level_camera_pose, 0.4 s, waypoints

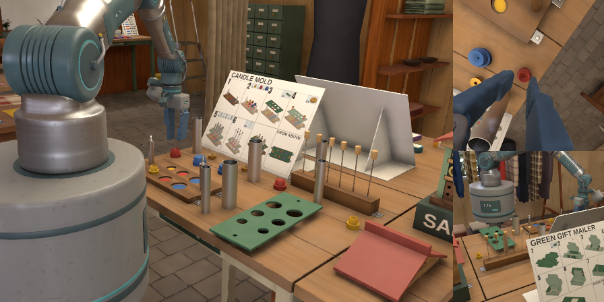R -172 449 1421, 0 100 -2, -84 1 54, 28. Base. Camera 522, 1 33 94, 100 -3 0
R457612605500600498416501554028 B500500500

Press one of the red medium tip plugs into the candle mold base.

R456617607500600499416500554028 B500501500
